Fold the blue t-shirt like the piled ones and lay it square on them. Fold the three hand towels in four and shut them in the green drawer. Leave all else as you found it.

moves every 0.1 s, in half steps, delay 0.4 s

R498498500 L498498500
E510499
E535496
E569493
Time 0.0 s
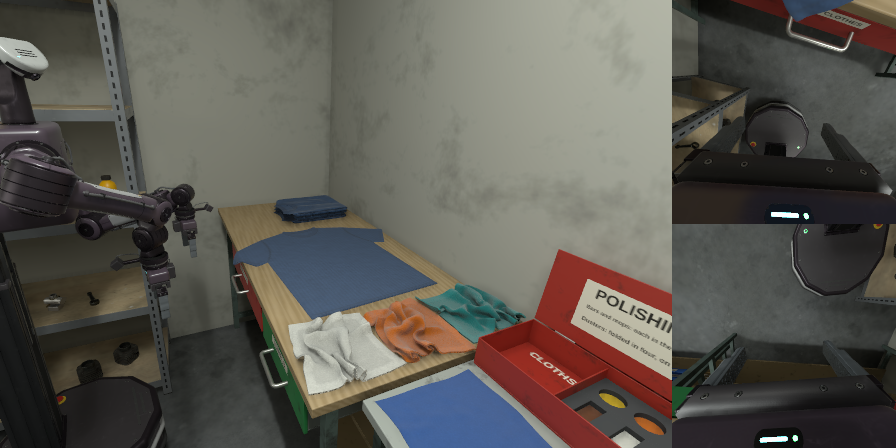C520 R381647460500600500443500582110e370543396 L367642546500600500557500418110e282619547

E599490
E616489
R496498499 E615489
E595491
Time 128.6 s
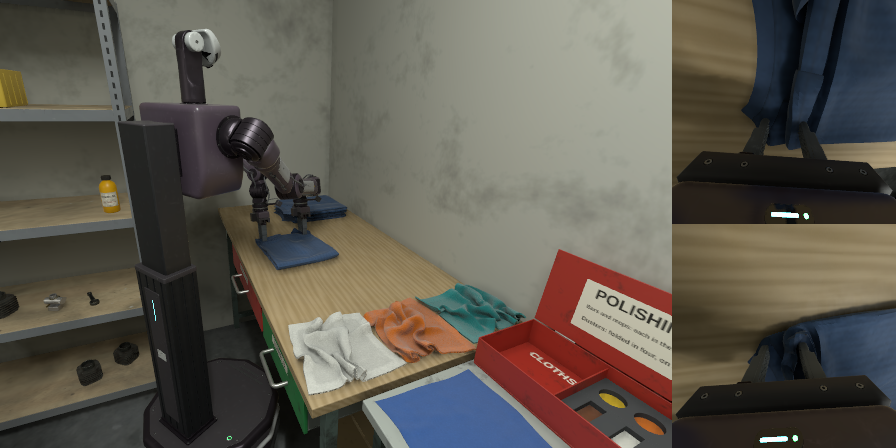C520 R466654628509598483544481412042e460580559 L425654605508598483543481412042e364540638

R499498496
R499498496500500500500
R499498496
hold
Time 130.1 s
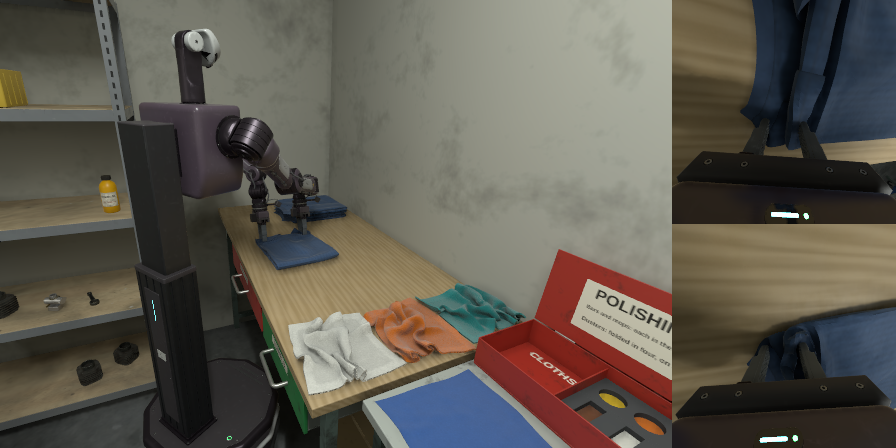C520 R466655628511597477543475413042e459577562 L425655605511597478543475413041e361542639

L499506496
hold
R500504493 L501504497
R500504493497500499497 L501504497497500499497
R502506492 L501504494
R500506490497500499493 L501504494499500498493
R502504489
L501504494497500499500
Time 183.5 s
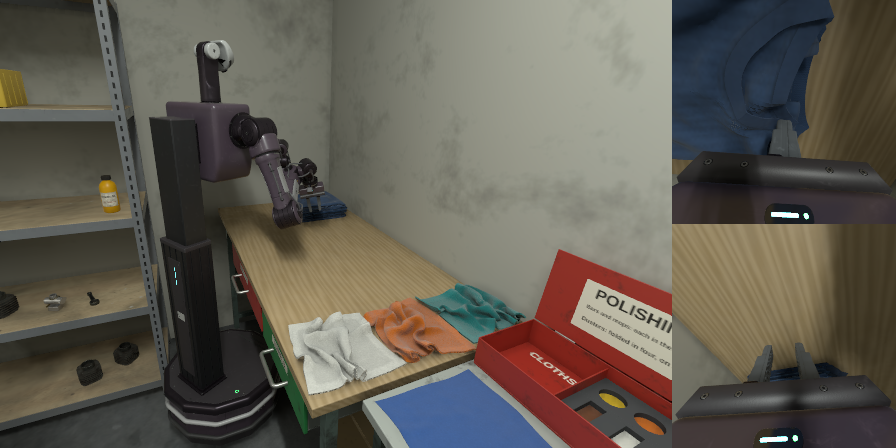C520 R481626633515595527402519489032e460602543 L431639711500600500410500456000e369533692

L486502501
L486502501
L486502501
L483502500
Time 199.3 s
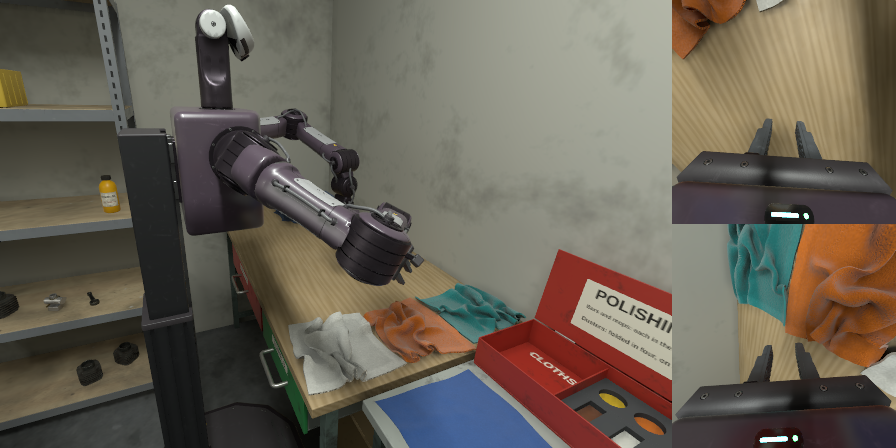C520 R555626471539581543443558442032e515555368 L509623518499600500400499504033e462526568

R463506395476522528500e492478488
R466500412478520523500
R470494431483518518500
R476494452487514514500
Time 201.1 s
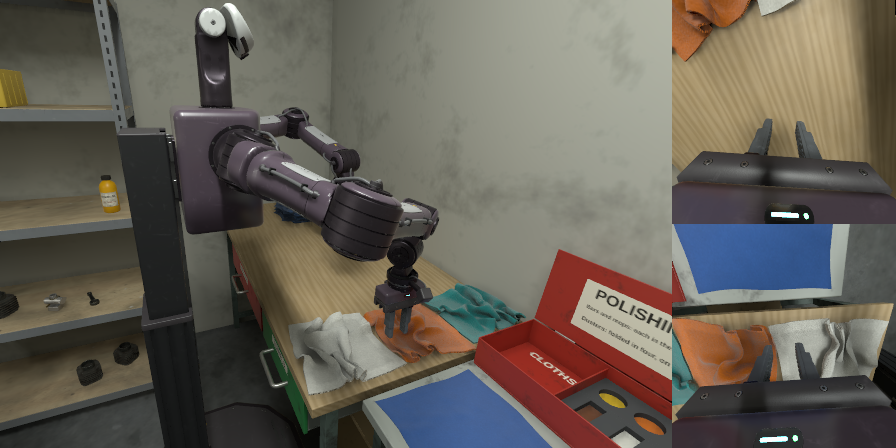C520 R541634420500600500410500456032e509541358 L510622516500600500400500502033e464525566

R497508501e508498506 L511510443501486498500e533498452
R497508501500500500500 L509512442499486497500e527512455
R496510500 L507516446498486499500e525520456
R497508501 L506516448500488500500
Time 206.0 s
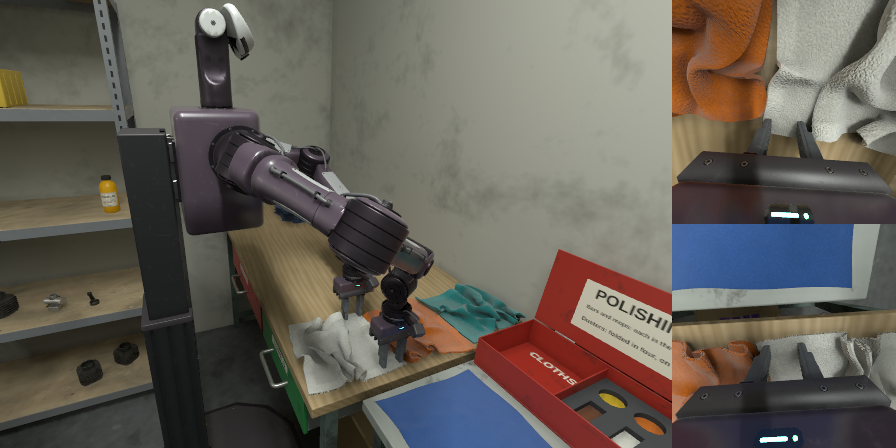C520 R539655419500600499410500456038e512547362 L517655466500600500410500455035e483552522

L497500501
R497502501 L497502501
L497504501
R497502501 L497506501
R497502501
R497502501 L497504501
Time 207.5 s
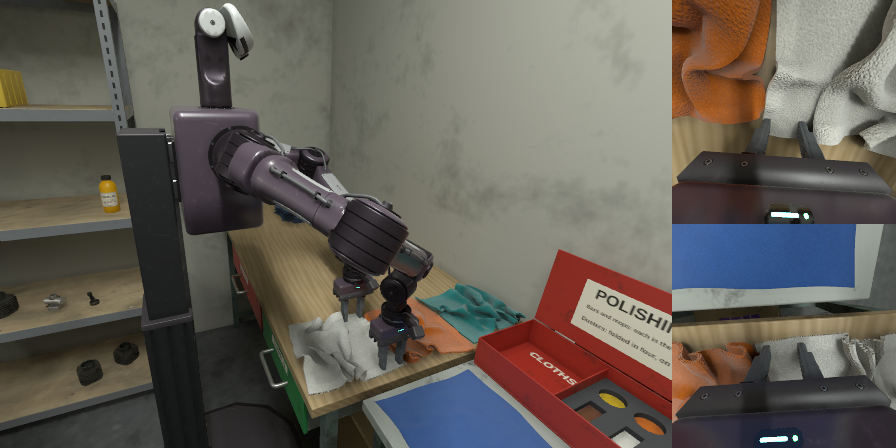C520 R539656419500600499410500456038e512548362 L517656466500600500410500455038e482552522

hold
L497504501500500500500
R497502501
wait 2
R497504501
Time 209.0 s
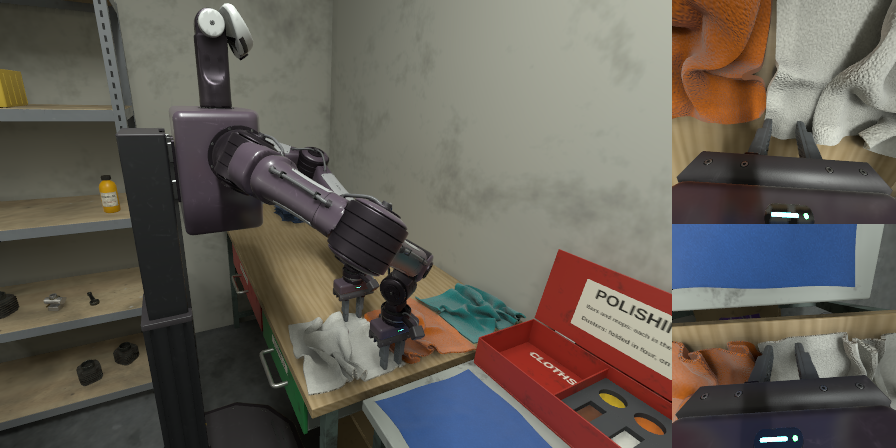C520 R539656419500600499410500456030e512548362 L517656466500600500411500455033e482553522

R498502499500500500494 L497506503500500500496
hold
R497504501 L497504503
hold
hold
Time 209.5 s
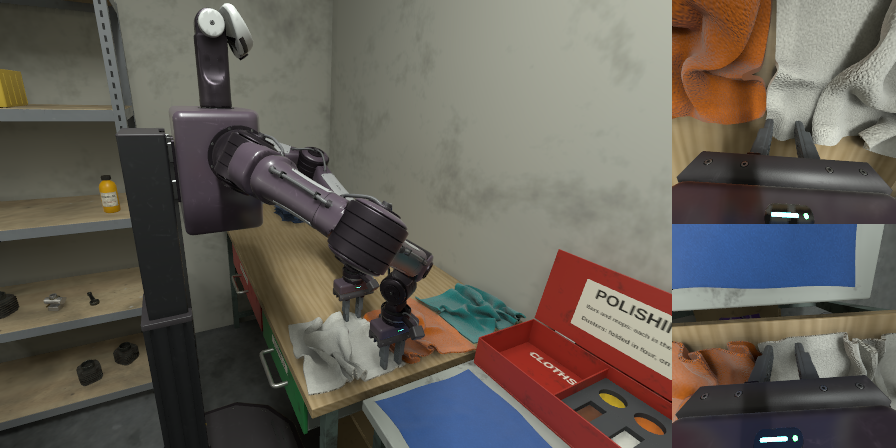C520 R539656419500600499410500456030e512548362 L517656466500600500411500455026e482553522

hold
R498504499500500500497 L497504503500500500496
hold
hold
hold
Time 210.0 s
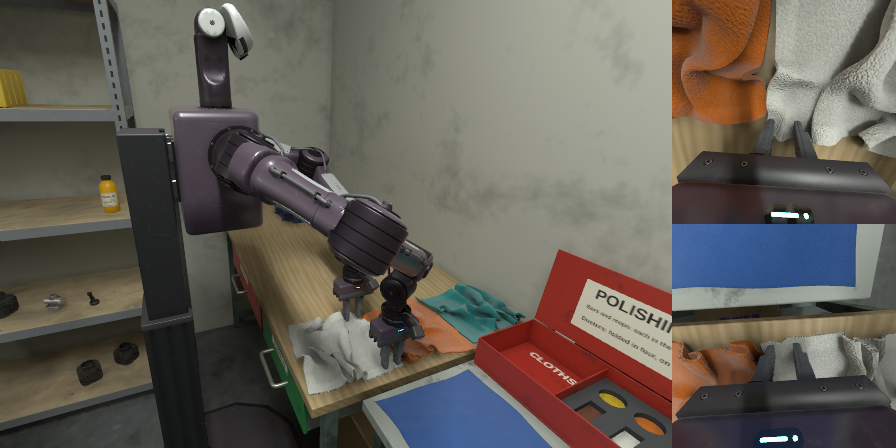C520 R539656419500600500410500456025e512548362 L517656466500600500411500455026e482553522

hold
hold
R496504498500500500495 L497506501501500498496
hold
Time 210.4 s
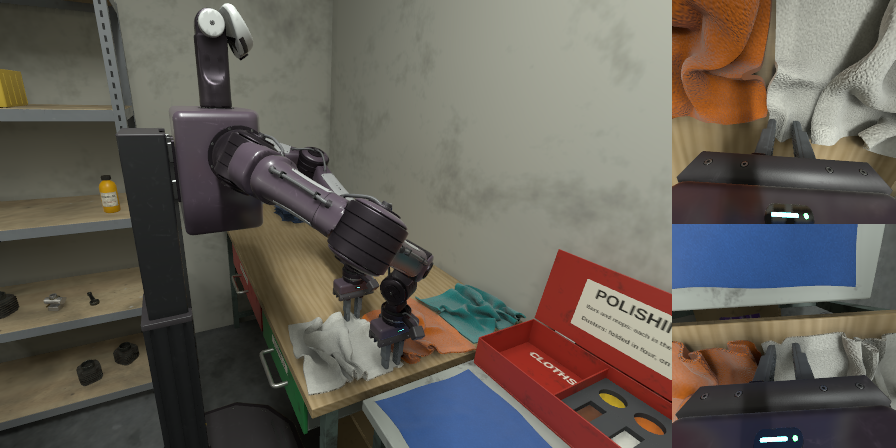C520 R539656419500600500410500456022e512548362 L517656466500600499411499455022e482553522

L497504503
hold
hold
hold
R498504499500500500496 L497504503500500500495
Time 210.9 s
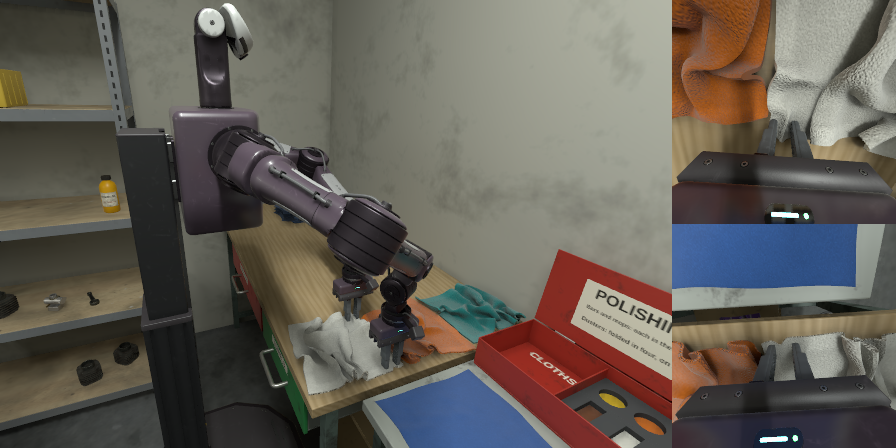C520 R539656419500600500410500456022e512548362 L517656466500600500411500455018e482553522

hold
hold
hold
hold
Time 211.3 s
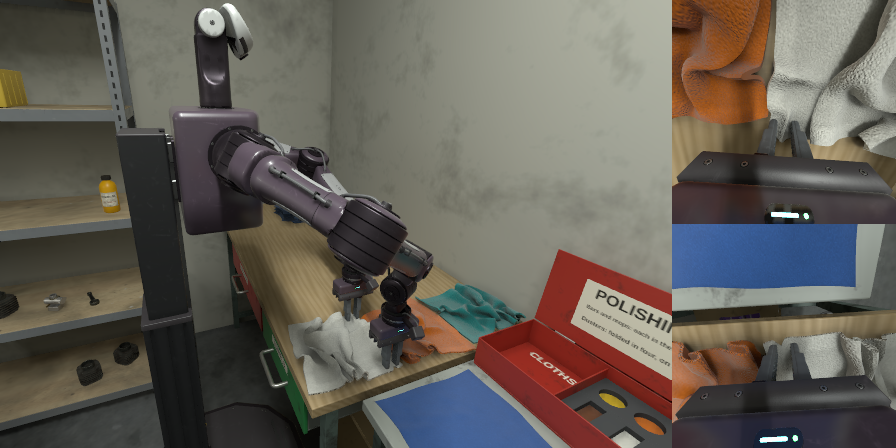C520 R539656419500600500410500456018e512548362 L517656466500600500411500455018e482553522

hold
R496504498498500499496 L499504502502500501497
hold
R498504499500500500496 L498506504500500500500
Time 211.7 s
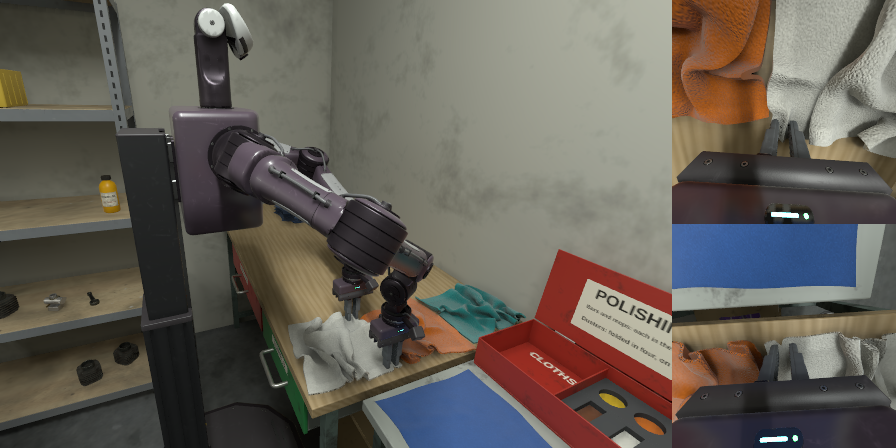C520 R539656419500600500410500456014e512548362 L517656466500600500410500455014e482553522

hold
L498504504
hold
R496504500498500499497 L499504502500500500497
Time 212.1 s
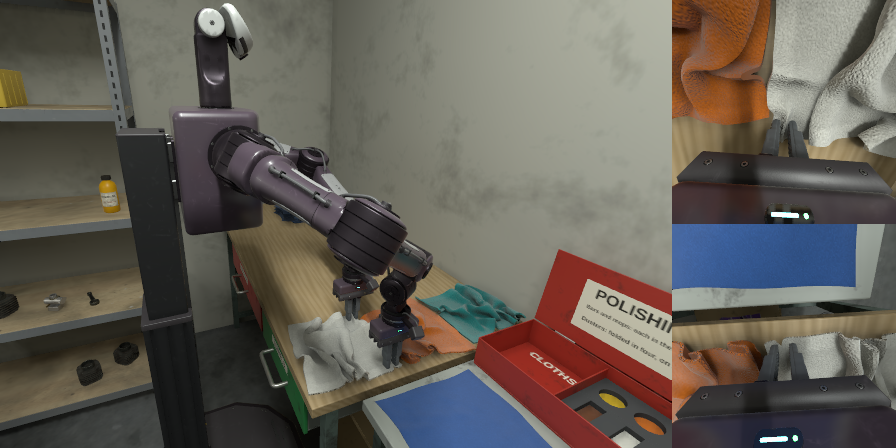C520 R539656419501600500410500456014e512548362 L517656466500600500411500455011e482553521

R496504500498500499504
hold
R499498502 L497498501
hold
hold
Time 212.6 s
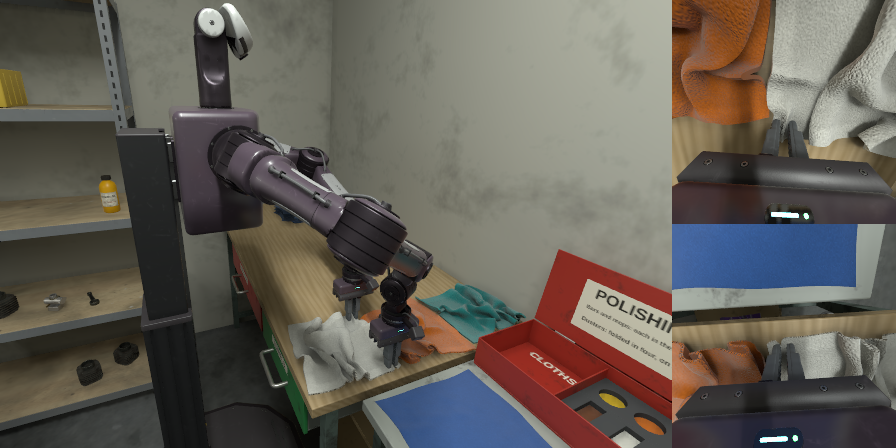C520 R539656419501600500410501456007e512548362 L517656466500600500411500455011e482553522

R496500500501500498503 L497500501
hold
R497500501500500500495 L497500501500500500495
hold
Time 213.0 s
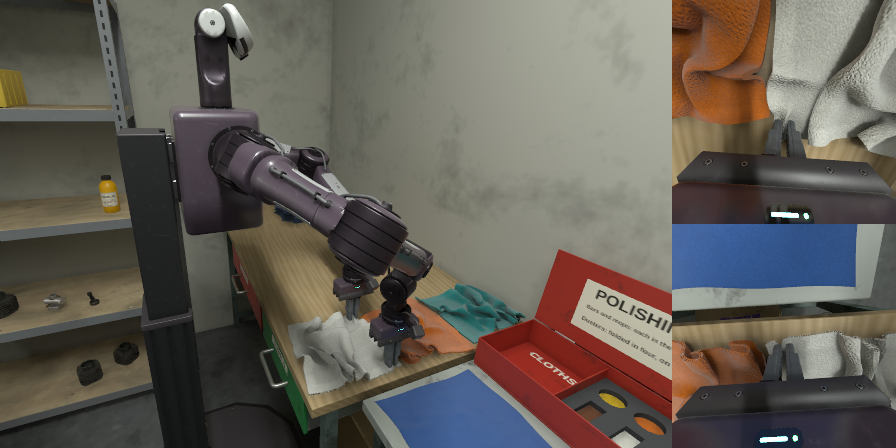C520 R539656420501600500410500456005e512548362 L517656466500600500410500455007e482553522

hold
hold
hold
hold
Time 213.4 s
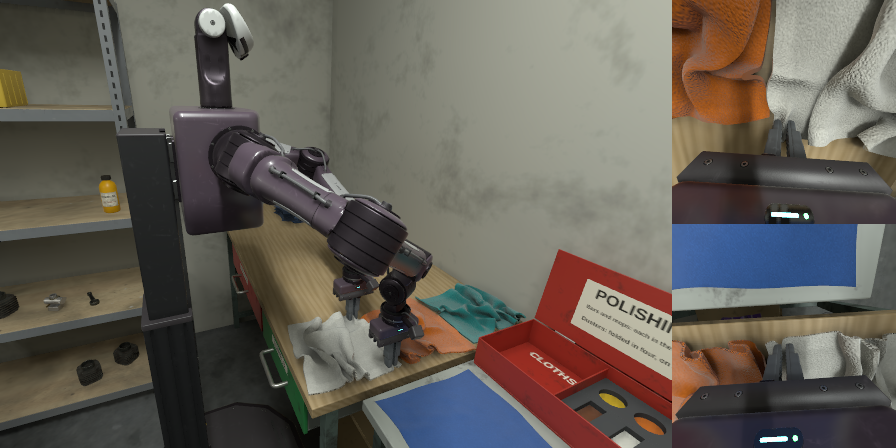C520 R539656419501600500410501456007e512548362 L517656466500600500411500455007e482553522

hold
hold
hold
hold
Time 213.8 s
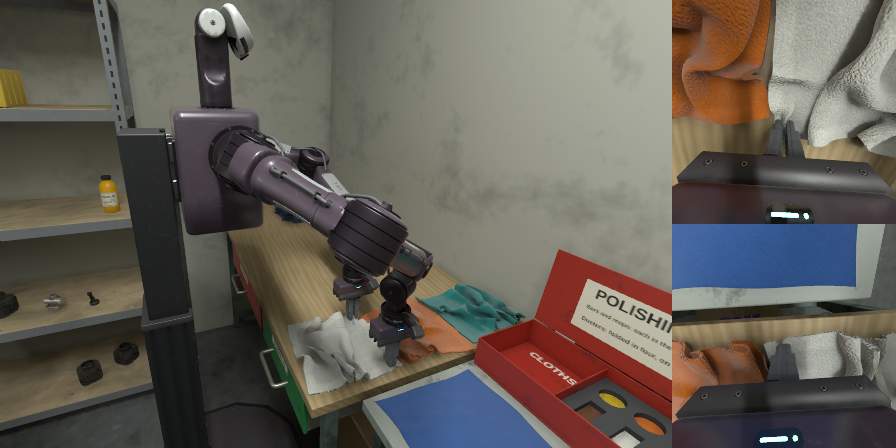C520 R539656420501600500410501456000e512548362 L517656466500600500411499455004e482553522

R496494498500500500510
R496488500500500500514
R497486501
R497486501500500500522
R497488501
R496490500499500502515
R495492502
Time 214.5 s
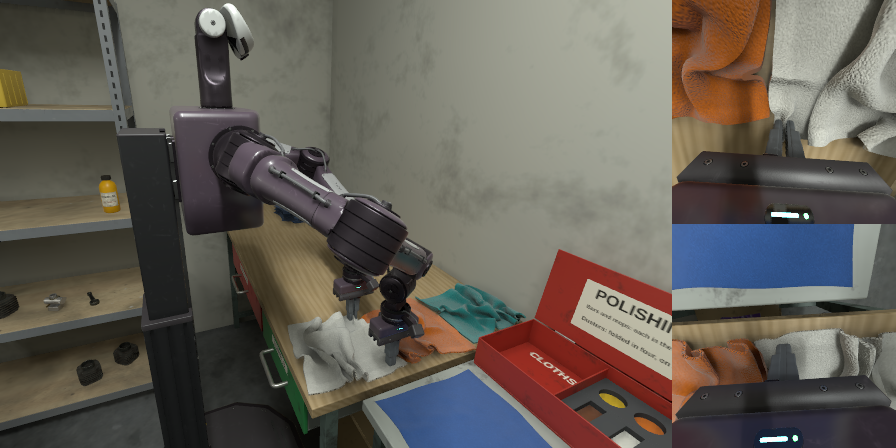C520 R539655419501600500410501456000e512548361 L517656466499600500410499455004e482553522

R493494501500500500512
R490496502
R490498502500500500512
R491498500
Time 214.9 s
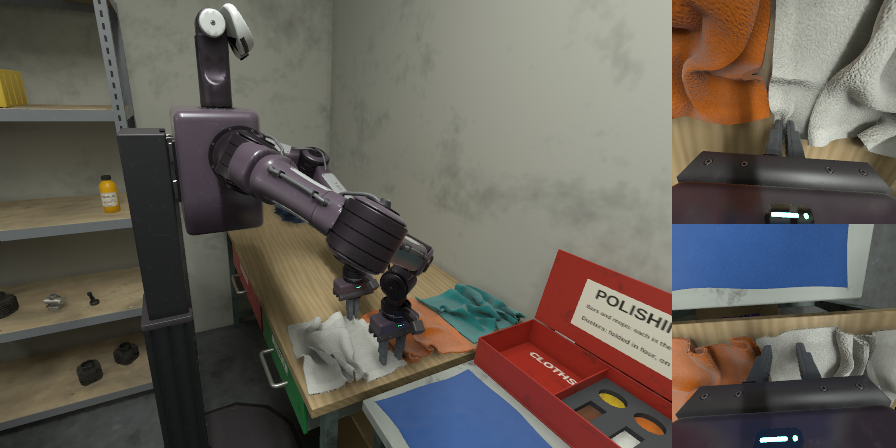C520 R538653419500600500410500456034e511547361 L517656466500600500410499455004e482553522

R493498501
R495500502
R497502501
R497504501
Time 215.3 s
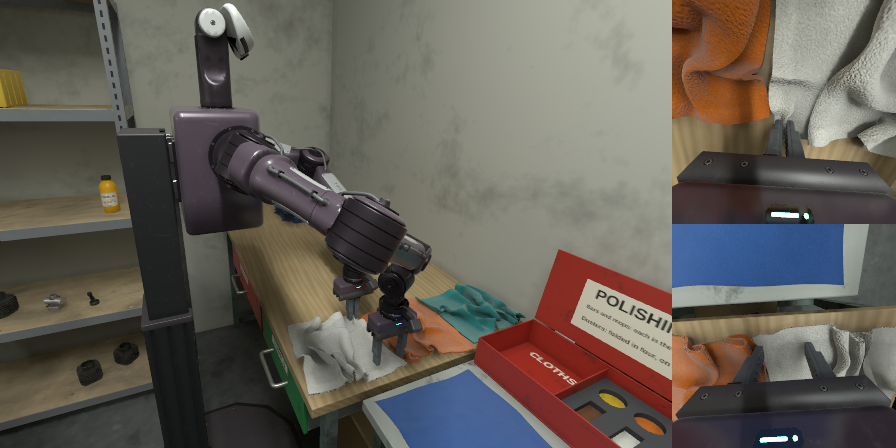C520 R537652420500600500410500456058e511547361 L517656466500600500411500455004e482553522

R497506501
R497508501
R497508501
hold
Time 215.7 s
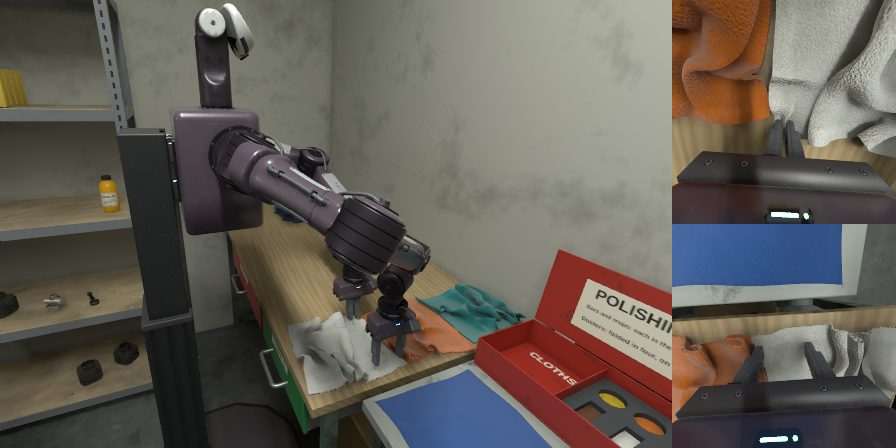C520 R537653419500600500410500456058e511547360 L517656466500600500411499455004e482553522

R498500499
hold
hold
hold
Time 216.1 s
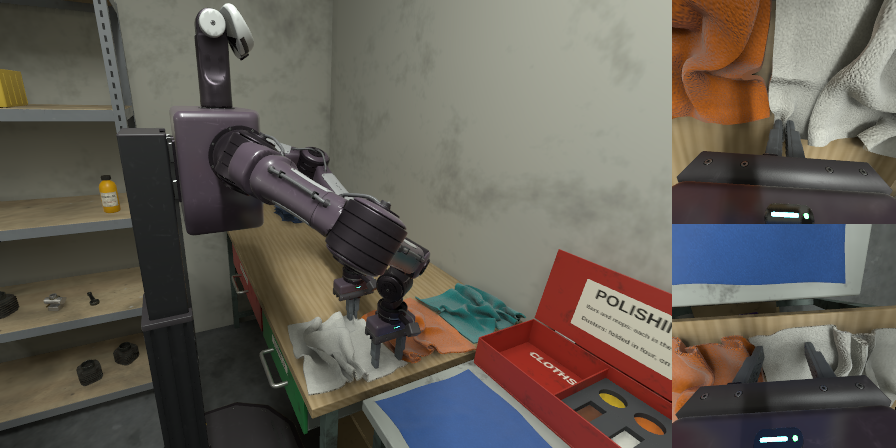C520 R536654420500600500410500456058e511547361 L517656466500600500411499455004e482553522

R496502500
R494504499
R496504500
R497504501
R497504501
R496504500
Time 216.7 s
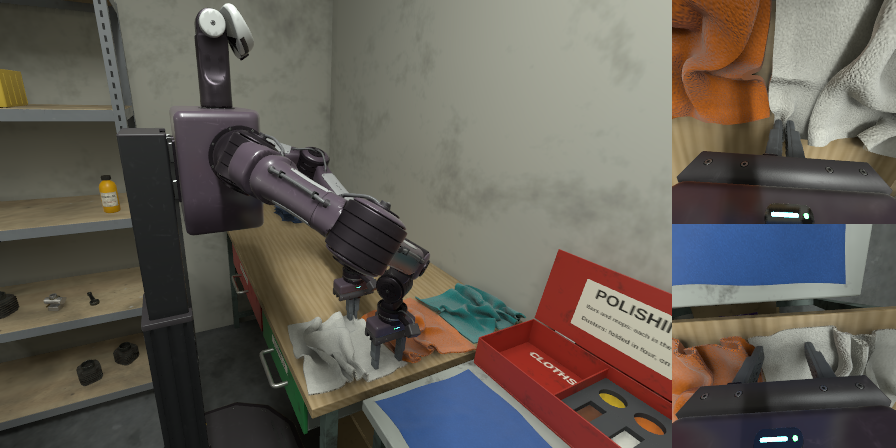C520 R536655419500600500410500456058e511548361 L517656466500600500411499455004e482553522

R496504500
hold
R496504500
hold
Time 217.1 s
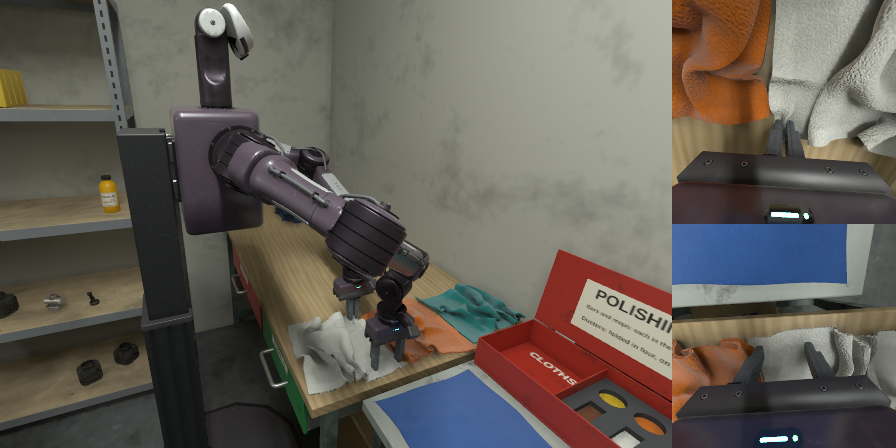C520 R536656419500600500410500456058e511548361 L517656466500600500411500455004e482553522

R496504500
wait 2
R496506500499500502493
hold
R496504500
R496504500499500502504
R496504500499500502504
hold
R495504497497500501496
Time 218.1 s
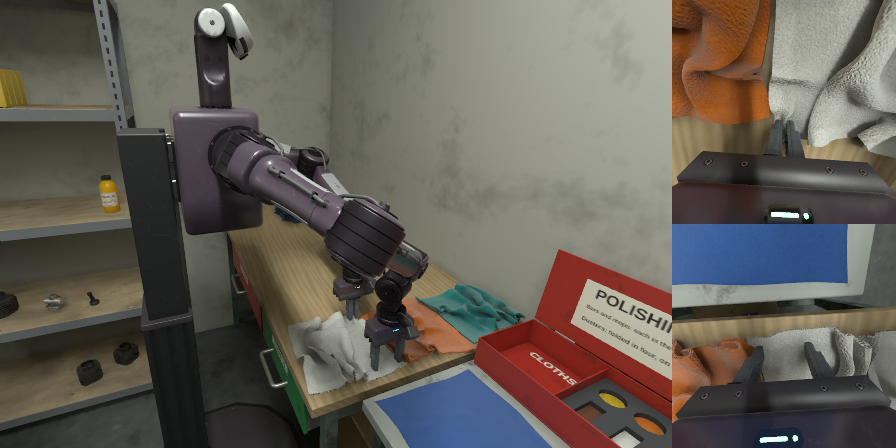C520 R536656419501600500410501456058e511548361 L517656466500600500411500455004e482553522

hold
R496506500
hold
R495504497499500502494
hold
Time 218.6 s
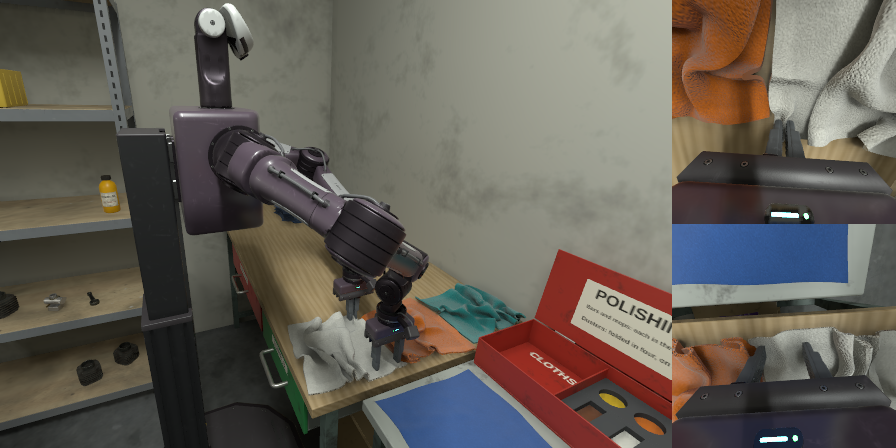C520 R536656419501600500410501456048e511548361 L517656466500600500411500455004e482553522

R495506497499498502496
hold
R495506497499500502494
hold
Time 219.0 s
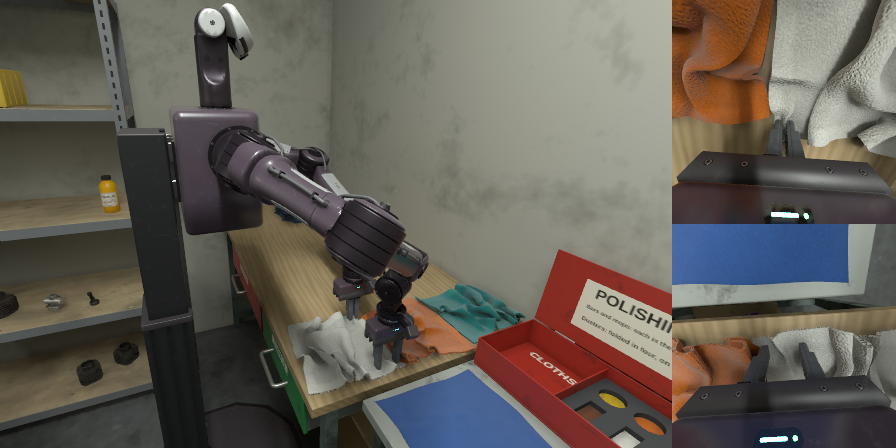C520 R536656420501600500410501456042e511548361 L517656466500600500411500455004e482553522

R494506499497500501495
hold
R495506497499500502494
hold
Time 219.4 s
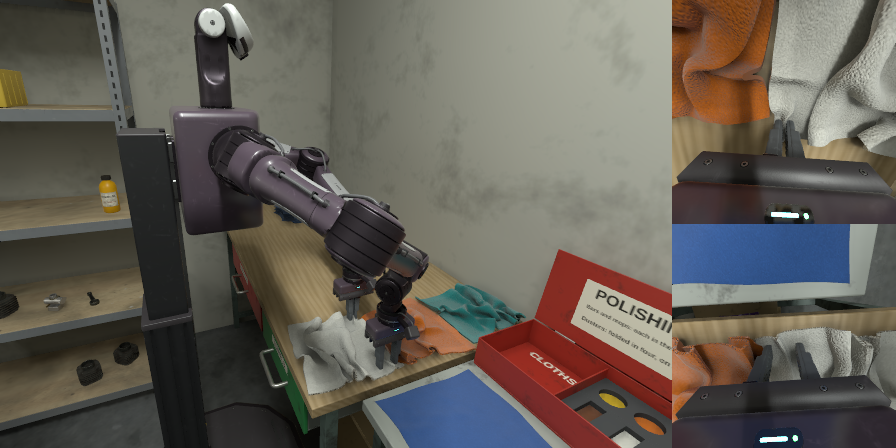C520 R537656420501600501410501455032e511548361 L517656466500600500411500455004e482553522

R493506497499500502495
hold
R495506497497500501494
hold
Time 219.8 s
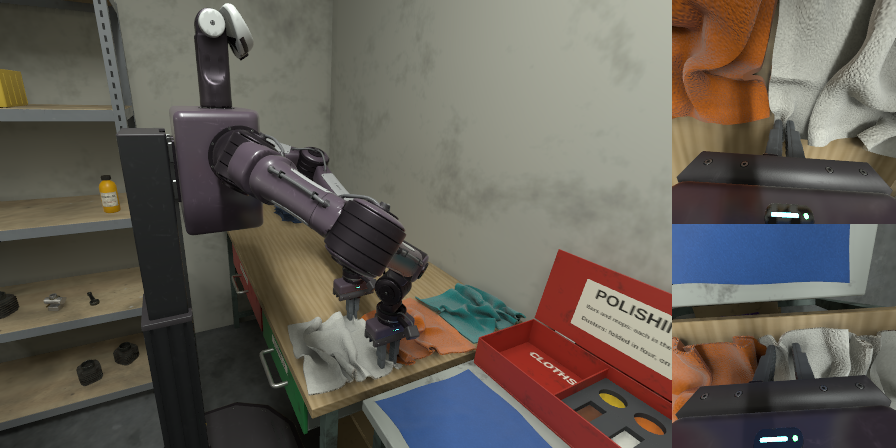C520 R537656420501600501410501456023e511548361 L517656466500600500411500455004e482553522

R495506497499500502496
hold
R495506497497500501496
hold
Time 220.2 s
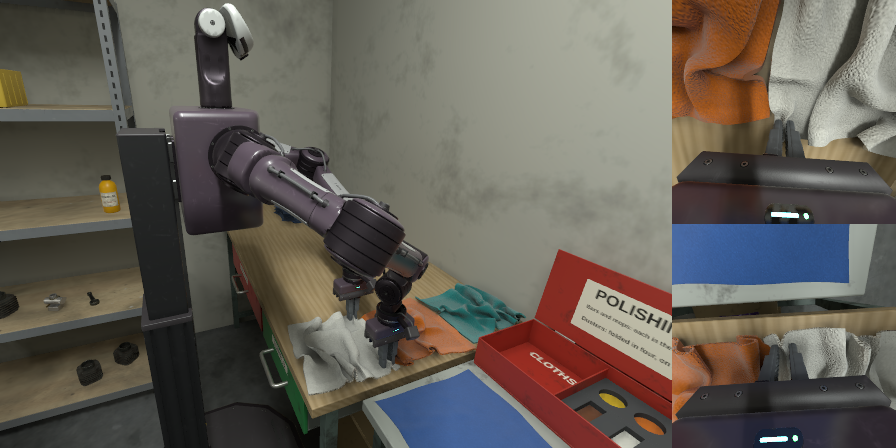C520 R536656420501600501410501456013e511548361 L517656466500600500411500455004e482553522

hold
R495504497499500502500
hold
R495506497499500502490
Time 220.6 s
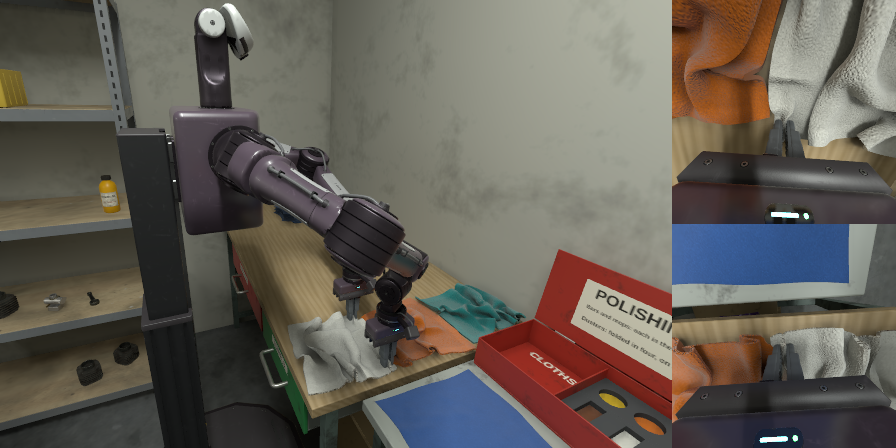C520 R536656420501600500410501456006e511548361 L517656466500600500411500455004e482553522

hold
hold
hold
hold
hold
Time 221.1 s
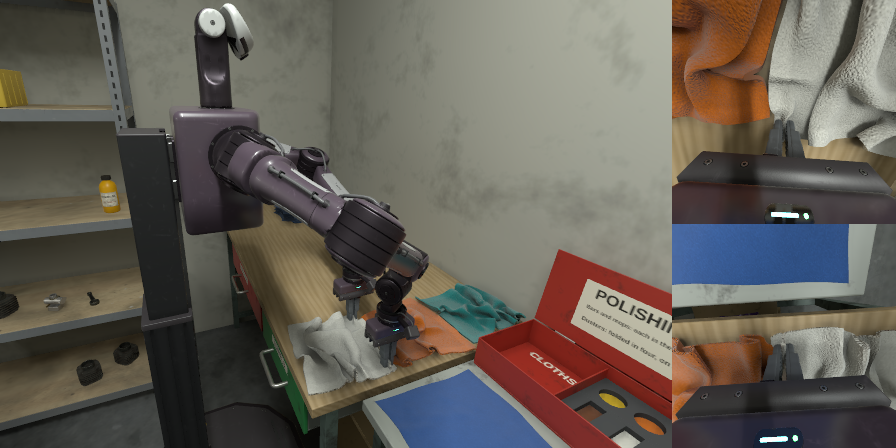C520 R536656420501600500410501456005e511548361 L517656466500600500411500455004e482553522

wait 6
R494502499 L497498501
R496498500 L499492502
R498490499 L498484504
R497480501 L498478504
R498470504 L497470505
R500464504 L497462507
R502458505 L497458507
R505454504 L498454510
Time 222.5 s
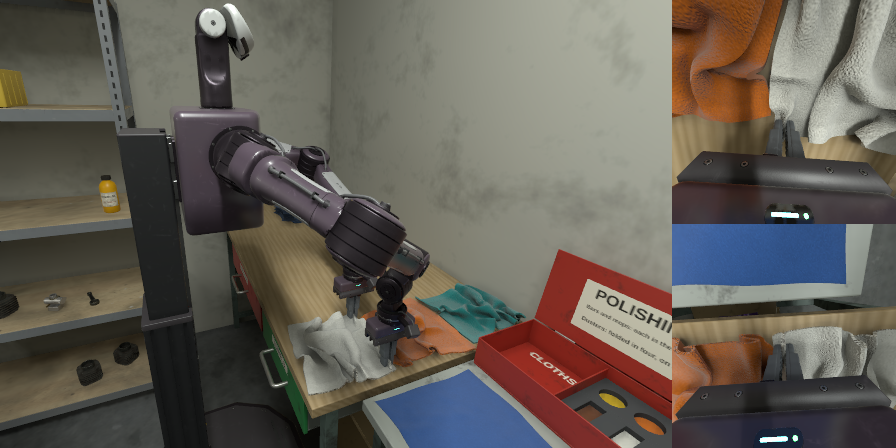C520 R536655419500600500410500456005e511548361 L517654466500600500410500455004e483552523

R504452506 L497448512501500498500
R505450509 L497446512
R504446511500498496500 L498446514502500496500
R505444513502498492500 L498444519503500495500e501448516
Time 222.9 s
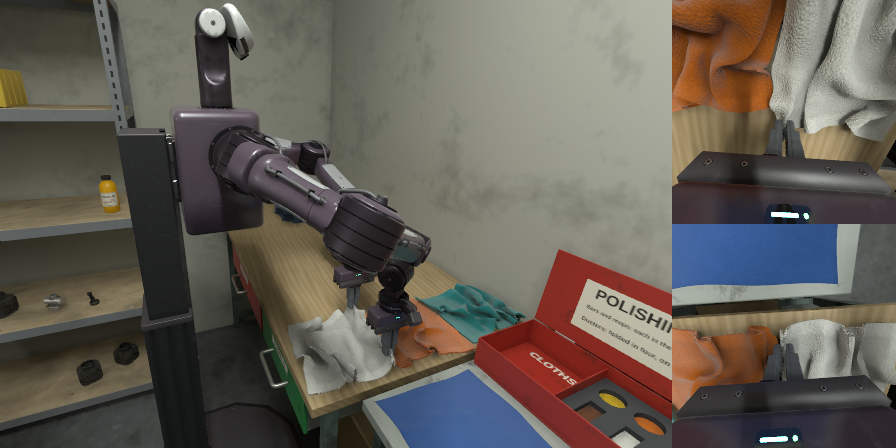C520 R537647420500600500410500456005e510545359 L517646468500600500410500455004e483548526

R503444517503500493500 L497442521503500493500e503436512
R502444519503500493500e500494500 L495442520503500493500e499436513
R501444522503500493500e502488501 L496442522503500493500e494432508
R500444524503500493500 L497442525503500493500e490424511
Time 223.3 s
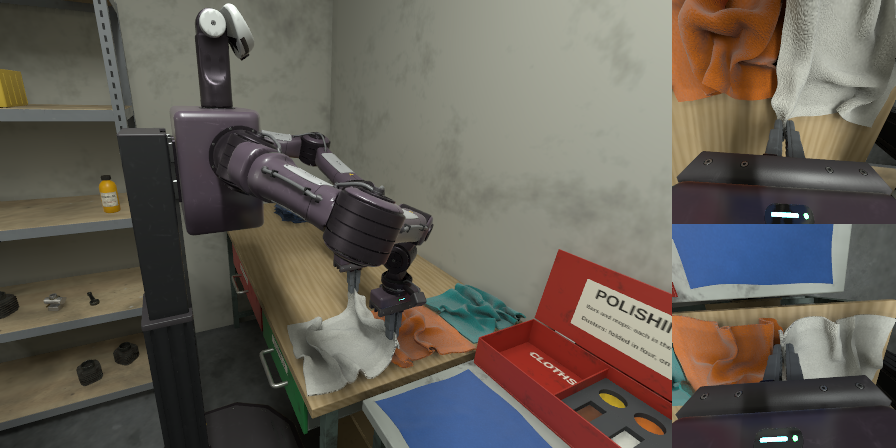C520 R539636422502600500411502455005e510543358 L517634470502600501411502455004e483542531

R500446524503500493500 L494442528503500493500e487430509
R498446528503500493500 L494442528503500493500e484436510
R500444529503500493500 L495444526503500493500e483444514
R500444529504500491500e513476510 L496444529503500493500
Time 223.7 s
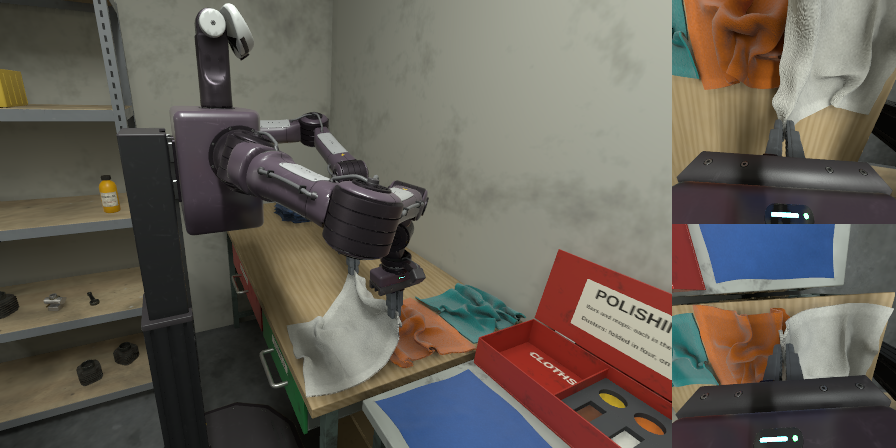C520 R539623426507600503411508456005e509540357 L517621475508600503411508456004e482527534

R499448530503500493500e513462510 L495446531505500494500e479458517
R501448531503498493500e514458513 L496446531505500494500e473446510
R500448529503498493500e511462514 L496446531503500493500e472448513
R500448529504500491500e511464514 L497446530503500493500e474460519
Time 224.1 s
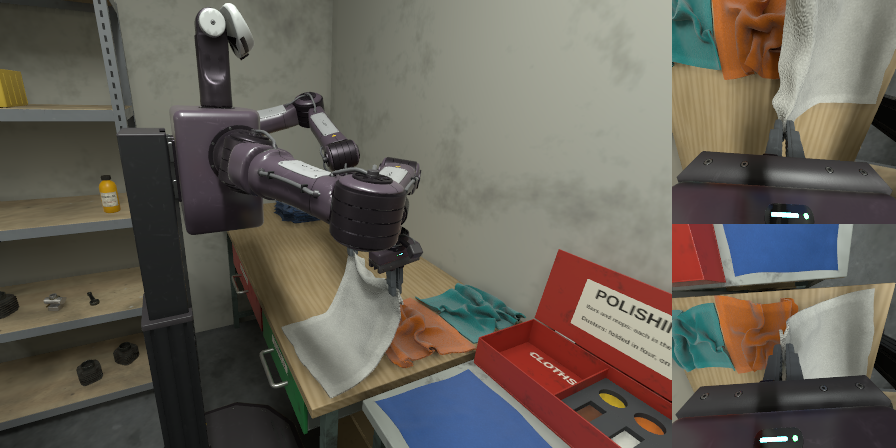C520 R540611432513599506411514456005e511537359 L516609481513599506411514456004e479512538

R502448529504500491500e510464516 L496446531504500491500e474468519
R502448529504500491500e510464516 L498448532504500491500e467458514
R501450531504500491500e509466518 L498448532504500491500e464450507
R503450532504500491500e509466519 L498448532504500491500e465458510
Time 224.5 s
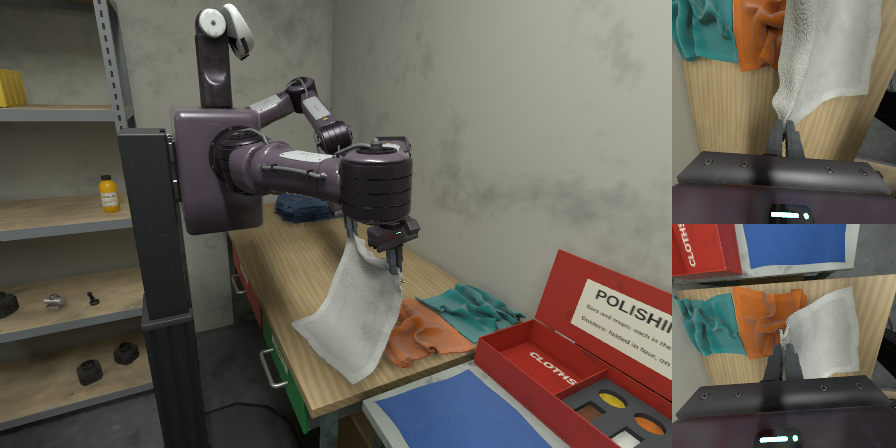C520 R540600438518598508412520456005e513529361 L516597487517598508412519456004e473501542

R502450534504500491500e508460521 L500448533504500491500
R502450534504500491500e503452521 L499448535506500492500
R501450536504500491500e501448522 L500448538506500492500
R501450536504500491500e498446523 L500450538504500491500
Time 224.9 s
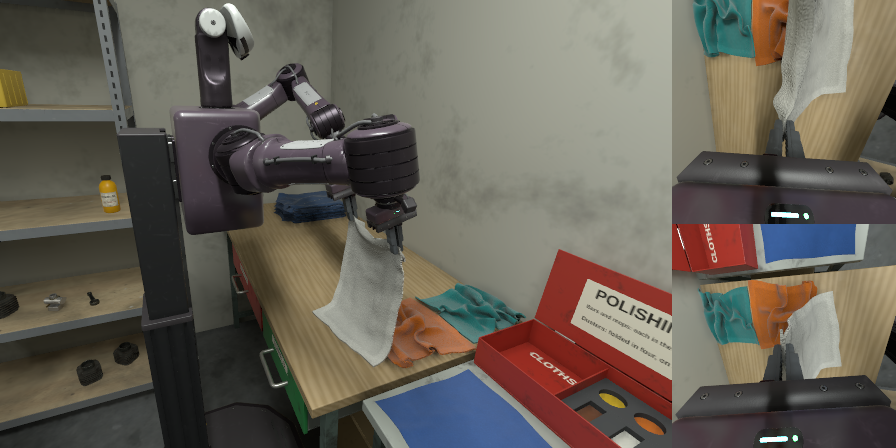C520 R541590445524596511414526457005e515521365 L516586494524596511414526457004e465492545

R501452536504500491500e495446526 L500450538504500491500e457468511
R502452538506500492500e490444526 L502450538504500491500e453464507
R501452536506500492500e486442526 L502450538505500489500e457476511
R503452537504500491500e484442530 L501450540504500491500e461486517
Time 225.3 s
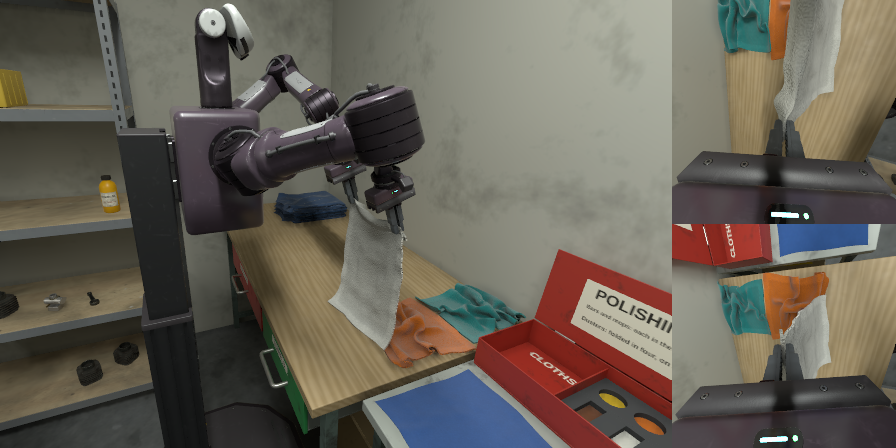C520 R542579452530594514416533458005e516511369 L517575502529594515415533458004e457486549

R502452538504500491500e489454533 L503452541504500491500
R501454540504500491500 L502452543504500491500
R503456541504500491500 L503454541504500491500
R502458538504498491500 L504456539504500491500
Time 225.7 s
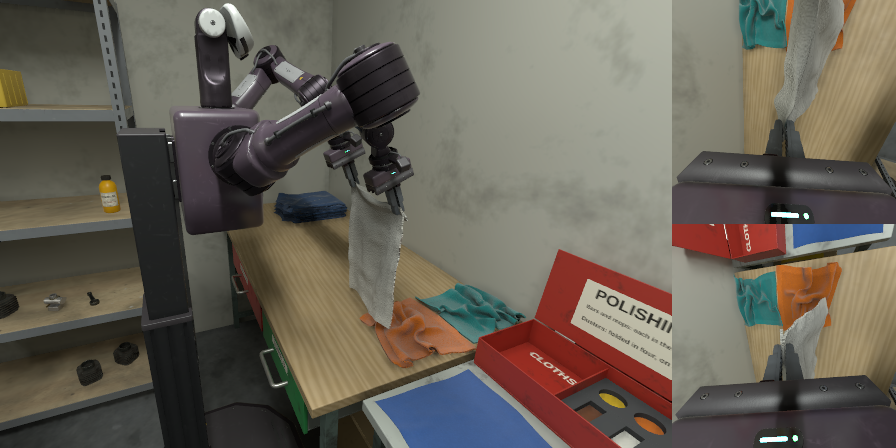C520 R543567461536592518418540459005e512495376 L517563511536591518418540459004e445479553

R501460536504500491500 L504460539506500492500
R500462533504500491500 L502462534506500492500
R502466529503500493500 L501466531503500493500
R502472525503500495500 L502470529503498495500
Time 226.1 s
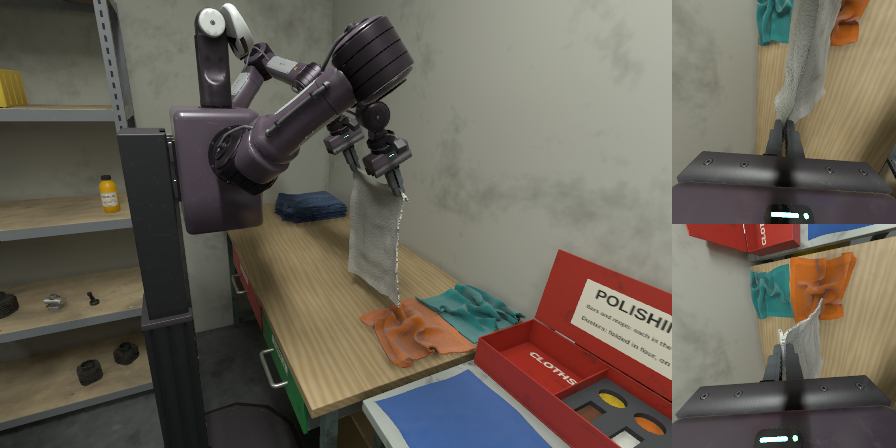C520 R544559468541589520420545460005e512490381 L519554519541589520420546460004e439477556

R501478522503500495500 L503476523503500495500
R501482518e494486517 L501480516
R499486511502500496500 L499486511502500496500
R497490505 L497490505
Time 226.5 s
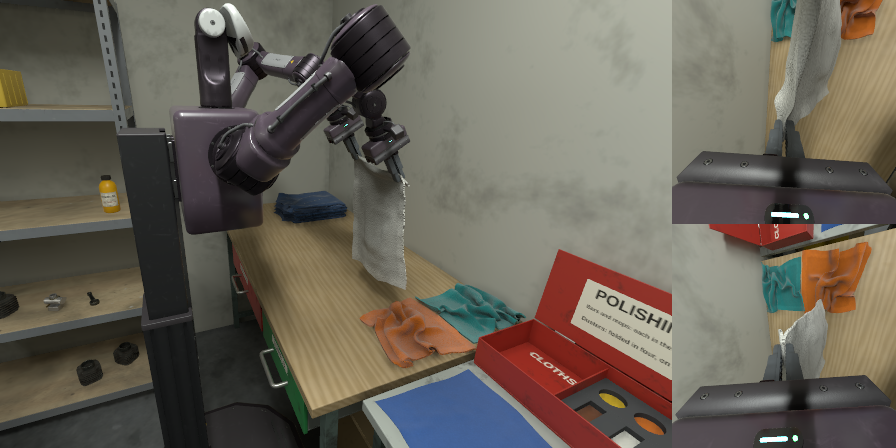C520 R545552475545587522423550461005e511486387 L519546527546586522423551462004e433477559

L497494501e497496497
L498498499
L498500499
hold
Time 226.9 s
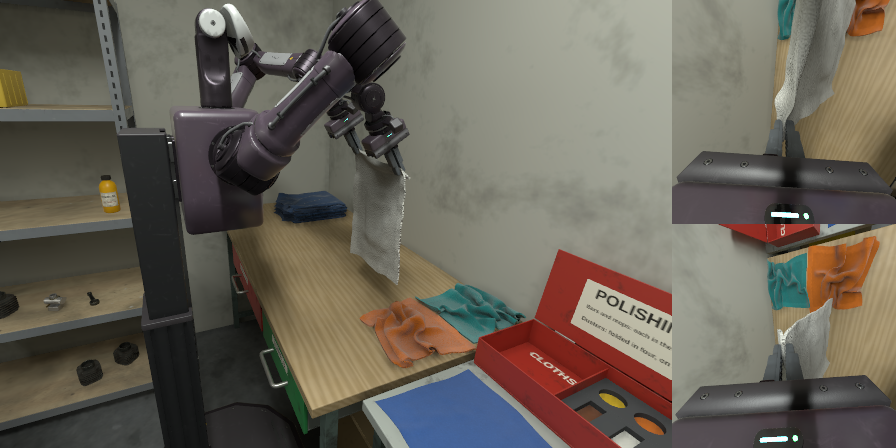C520 R545548479547585523424552462005e510483390 L520543530547585523424553462004e430477560

hold
hold
hold
hold
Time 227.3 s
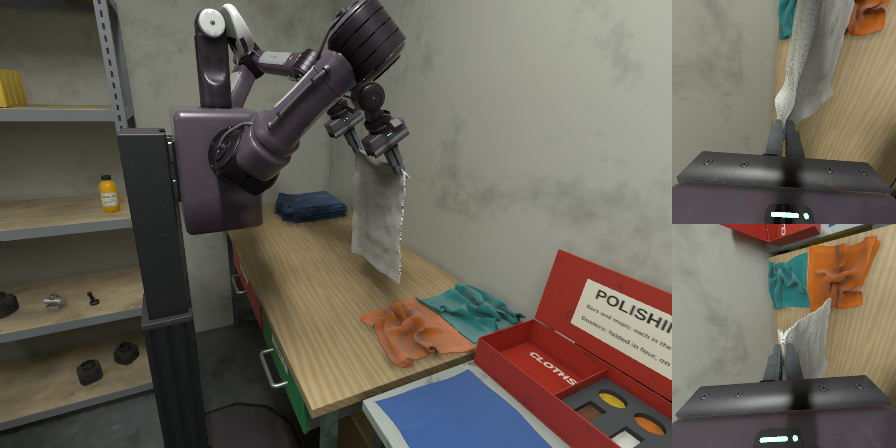C520 R545548479547585523424552462005e510483390 L520542530548585524424553462004e429476560

hold
hold
hold
hold
